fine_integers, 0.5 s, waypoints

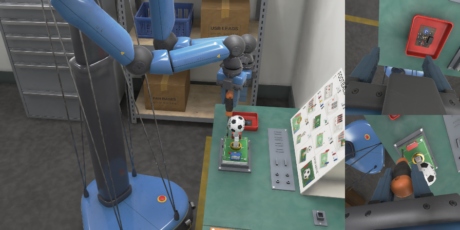R 420 210 209, -1 1 -100, 96 29 0, 33. L 342 408 115, 0 0 -100, 59 -81 0, 84. Base. Camera 1123 -776 1045, -57 56 -60, 72 70 -3
42020,20992,20859,-18629,-25209,-16,3316,34206,40777,11542,29886,9678,56,8408,0,0,0

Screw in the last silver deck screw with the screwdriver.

41800,20966,20889,-2126,-31318,-2,2,34160,40767,11556,29885,9682,34,8408,-4,4,-2
